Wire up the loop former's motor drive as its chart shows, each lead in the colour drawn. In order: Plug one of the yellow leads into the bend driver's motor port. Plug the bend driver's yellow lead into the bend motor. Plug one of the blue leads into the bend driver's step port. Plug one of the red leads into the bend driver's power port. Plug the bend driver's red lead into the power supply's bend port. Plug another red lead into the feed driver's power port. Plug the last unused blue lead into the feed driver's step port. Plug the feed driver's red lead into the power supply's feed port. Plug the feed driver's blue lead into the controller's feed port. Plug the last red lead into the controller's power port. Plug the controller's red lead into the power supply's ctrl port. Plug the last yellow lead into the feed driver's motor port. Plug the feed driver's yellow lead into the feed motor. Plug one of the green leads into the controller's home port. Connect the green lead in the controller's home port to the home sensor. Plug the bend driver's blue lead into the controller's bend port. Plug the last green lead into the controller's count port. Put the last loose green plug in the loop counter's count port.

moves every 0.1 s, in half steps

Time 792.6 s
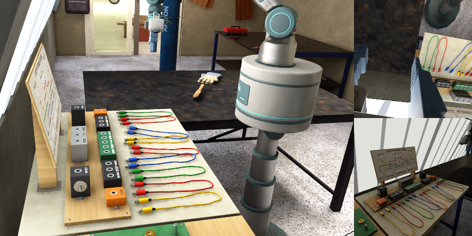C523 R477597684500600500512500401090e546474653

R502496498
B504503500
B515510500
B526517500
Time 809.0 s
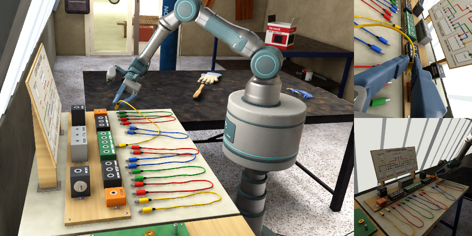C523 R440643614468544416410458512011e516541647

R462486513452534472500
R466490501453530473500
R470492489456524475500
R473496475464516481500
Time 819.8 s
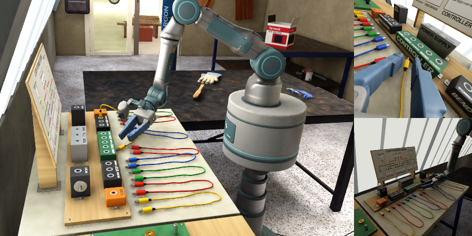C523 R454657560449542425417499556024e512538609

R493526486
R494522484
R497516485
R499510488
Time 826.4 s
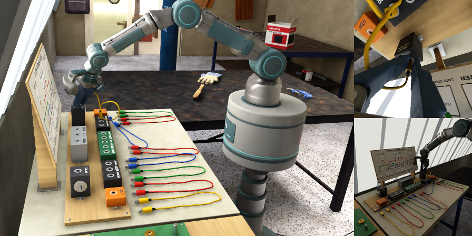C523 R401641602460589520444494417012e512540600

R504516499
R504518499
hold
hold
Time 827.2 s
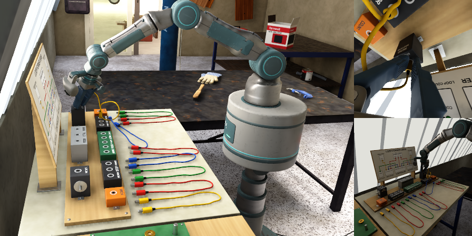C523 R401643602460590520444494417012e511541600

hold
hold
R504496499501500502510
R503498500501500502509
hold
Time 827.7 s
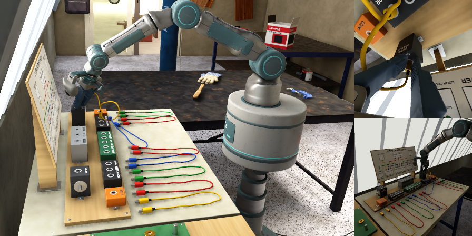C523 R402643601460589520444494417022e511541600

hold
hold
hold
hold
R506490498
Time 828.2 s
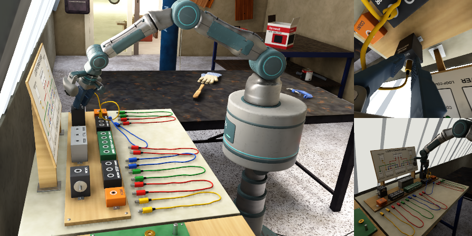C523 R401643601460589520444494417021e511541600

R508480494
R514460492499498498500
R521444492499494496500
R532440497501486492500
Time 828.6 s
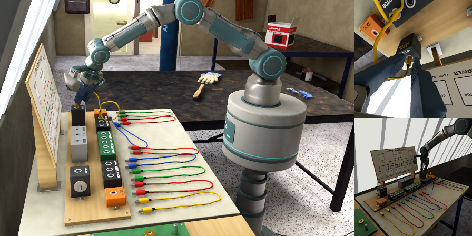C523 R404635600461590519446494416021e514535600

R542444501501478487503
R557458517499470479500
R570474533496460472500
R584492550492456468500
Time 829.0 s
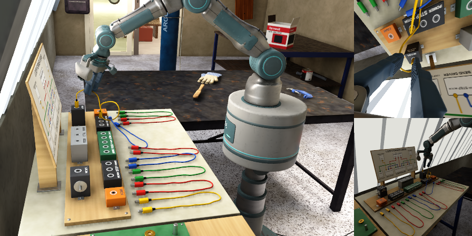C523 R416627603470595511466500406024e521524605

R595504560488454466500
R602516566481454468500
R601526568475454472500
R594534564470456478500
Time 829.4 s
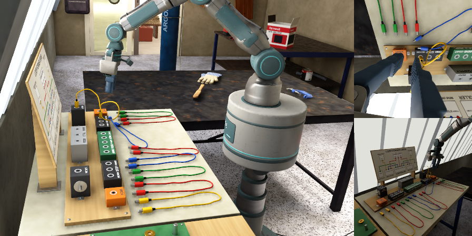C523 R436630617491599492500492400024e525519617

R582538554466458484500
R563538539465462491500
R545536525468466499500
R528526514477478501500
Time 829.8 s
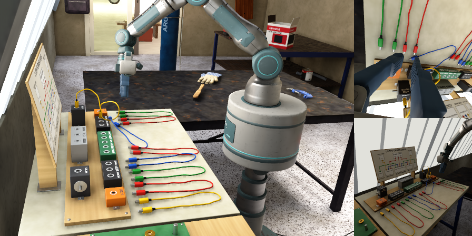C523 R450639626502594467528467410024e524522630

R515514506487488503500
hold
hold
R503498499500500500500
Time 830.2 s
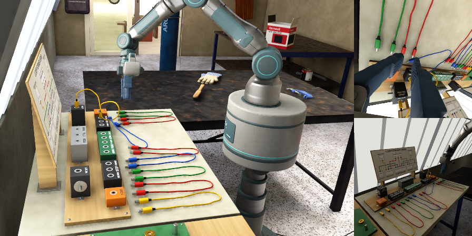C523 R452641627503592461533462413024e523524633

hold
hold
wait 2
R503496497
hold
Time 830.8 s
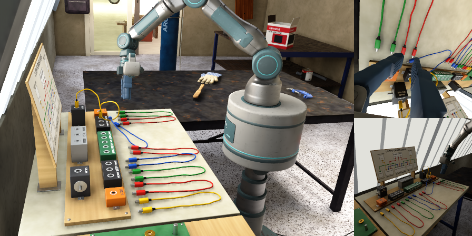C523 R452641627503592461533462413024e523524633

hold
hold
R501496498503504499504
R501492498506510500500
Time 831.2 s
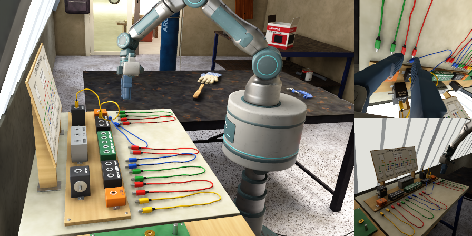C523 R451641627503593462531463412026e523524633

R501486496513522504500
R501484496520534508500
R500484492524546512500
R498486487523554518500
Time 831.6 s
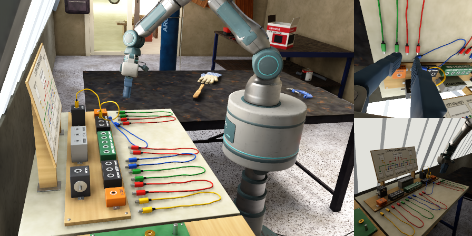C523 R451638626491596475510476403028e529515628

R497490482520556524500
R498494476515558526500
R497498472504558530500
R497502468495558532500
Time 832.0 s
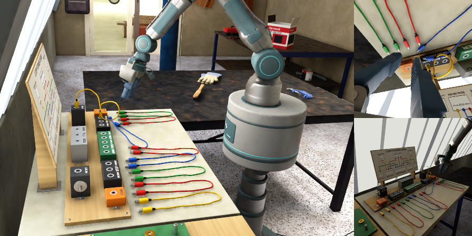C523 R450638620462593495467482407028e537507619

R497504467490556531500
R496508466483554533500
R497510466477552534500
R497512463471548536500
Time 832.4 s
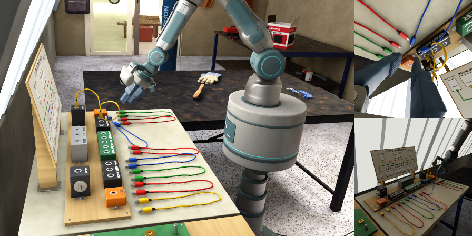C523 R449640613441580503441458431028e538507613

R493514462464544538500
R493514464461540537500
R491516469455534536500
R489516472453530536500
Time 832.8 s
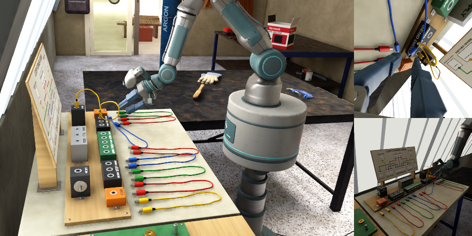C523 R446644605422562500441426467028e531513608

R487516478450526532500
R485514481452520530500
R483516488459514525500
R483516493466510519500
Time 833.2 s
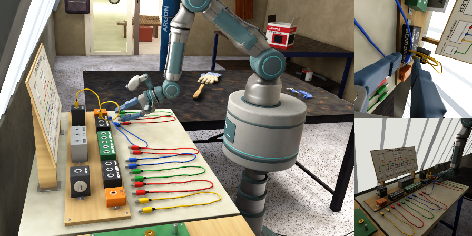C523 R443648602410544494456410503028e520525607

R488510497477506511500
R494504498488504506500
R498500500
hold
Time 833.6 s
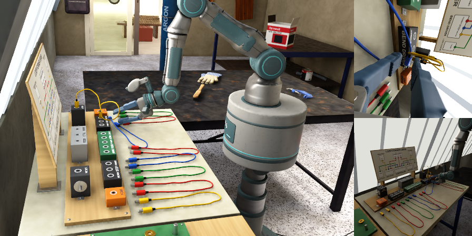C523 R441649601409540493459409511028e517530607

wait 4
R502498502
hold
hold
hold
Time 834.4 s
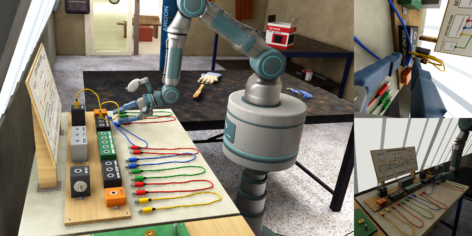C523 R441650601409540493459409511028e517530607

R492502502492498504497
R482506504484494508500
R476508503486494508500
R476508501490496506500
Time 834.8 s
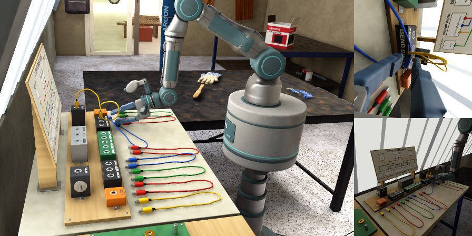C523 R437651602408536487462409517025e514535610

R480506499494498504500
R484506497
R488504495
R492504495
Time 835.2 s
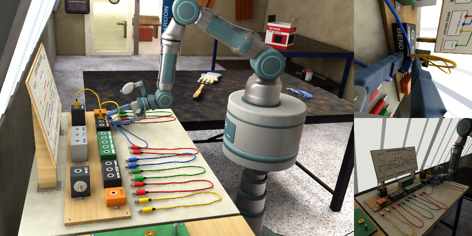C523 R433653602407534486464409520025e512538611

hold
hold
R502498500500500500476
R502498500
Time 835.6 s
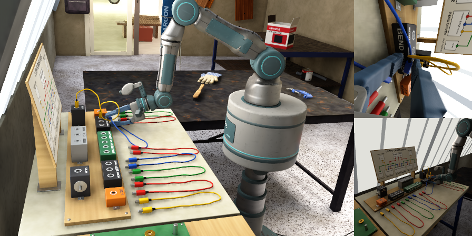C523 R433654601407534486463409519023e512539611

hold
hold
hold
hold
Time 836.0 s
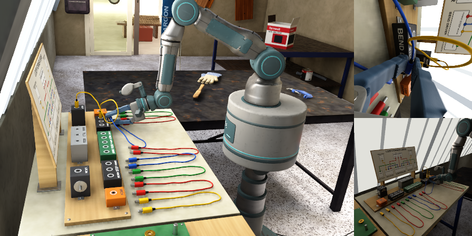C523 R433654601407534486463409519013e511539611

R502492500
R502484500500502498500
R504474500504504496500
R504466502510508493500
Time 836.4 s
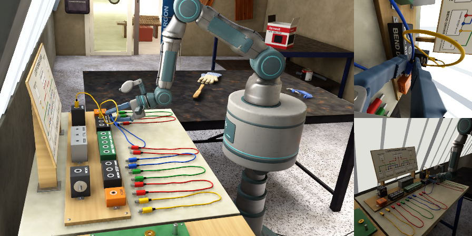C523 R433650602408536488462409518013e513535610

R502466506515518483500
R502470508519526475500
R508476508514530468500
R511482507505532464500
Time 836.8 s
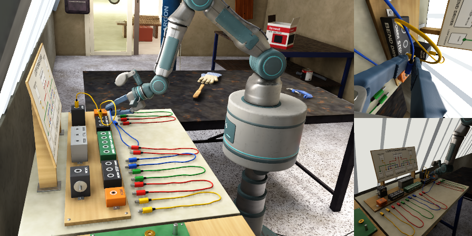C523 R433645603416554509448416518013e522523603

R511486507495530462500
R513488503484524460500
R513488501475512461500
R512488498471498463500
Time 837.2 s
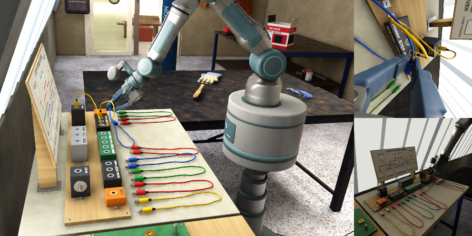C523 R436643604437577510430438535013e529515603

R512490498472488470500
R510490499475480477500
R508492499475478483500
R510496499466480485500
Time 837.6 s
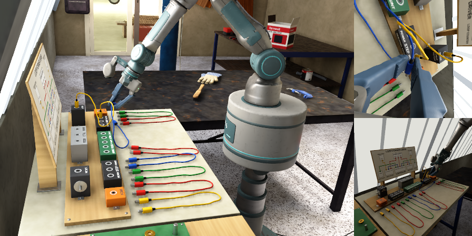C523 R437641603450586490417456535013e531513611

R510496497453484488500
R507494496440494492500
R507494494434506499500
R505496495433516505500
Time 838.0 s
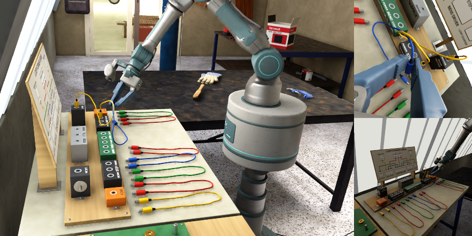C523 R438640602454573450415479547013e527517624

R501496496435520512500
R499498496438526517500
R497500499442530522500
R495504498451534527500
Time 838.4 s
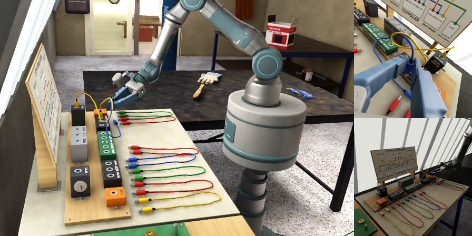C523 R437639601434539435428494569013e521527633

R491508497461536528500
R481510489476530524500
R472512482487522518500
R467514477493514513500
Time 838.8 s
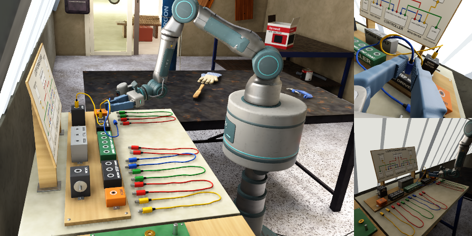C523 R431641599418517445444495583013e513539630

R467512474496508507500
R476506479499504501500
R485502486
R495500494
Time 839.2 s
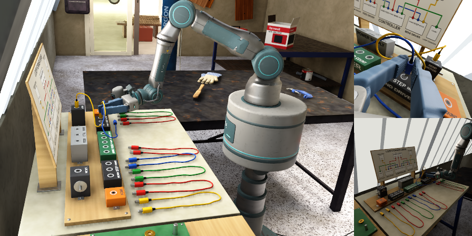C523 R426643596416514447446495584013e510543626

hold
R503498497
hold
hold
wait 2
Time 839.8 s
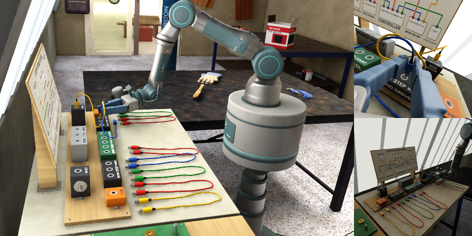C523 R426643595416515447446496584013e510543625

hold
hold
R500506494496500498500
R500516492492500497500
R498516493494500497500
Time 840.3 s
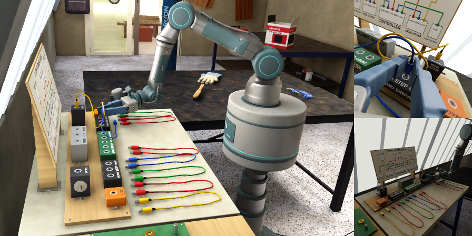C523 R426645594416514447446499584013e509546625

R496508495
R498502496
R498504499
R500506500
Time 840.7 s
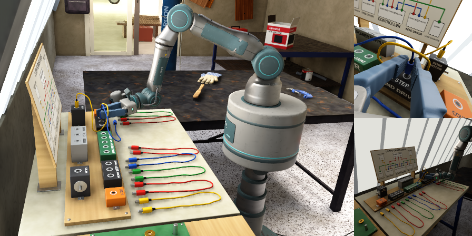C523 R424647594417514447446500584013e508548625

R503508499
hold
hold
hold
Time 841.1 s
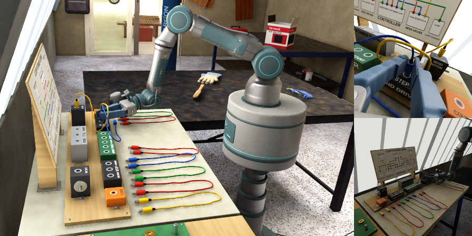C523 R424648594416514447446500584013e507549625

R503508499
R503514499
R503516499
R503516499
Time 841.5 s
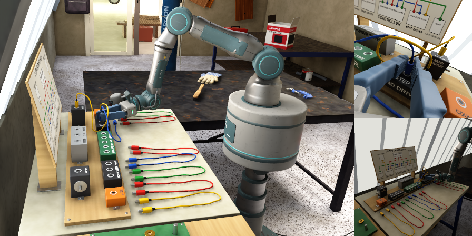C523 R424649594416513447446500584013e507550625

R503518499
R504516498
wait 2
R504506500
R504498500
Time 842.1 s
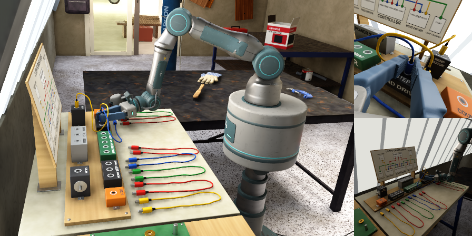C523 R424650594416513447446500584013e507551625

R504496500
R505492499
hold
hold
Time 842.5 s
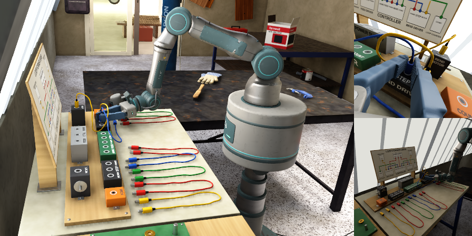C523 R424650594416514447446500584013e507550625

R504502500
R504510500
R504512500
R503512499501500498510
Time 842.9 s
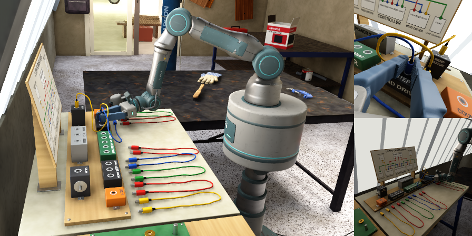C523 R424650594416513447446500584013e506552625

R504508498501500498504
R504504498501500498507
R504498498
hold
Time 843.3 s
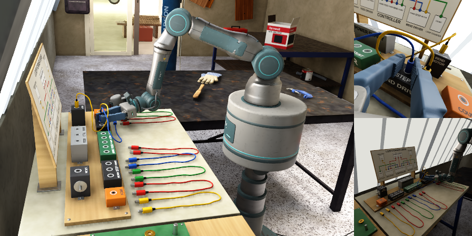C523 R424651594416514447446500584020e506552625

hold
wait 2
R508496502
R515496509
R532494520502498501500
